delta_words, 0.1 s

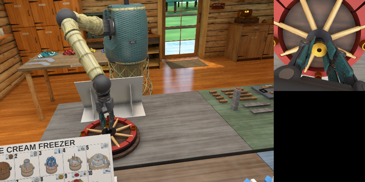R -185 591 860, 0 100 0, -99 0 14, 31. Base. Camera 696, -2 43 90, 100 5 0

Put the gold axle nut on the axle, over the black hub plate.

R down 5 close 6 B500500500
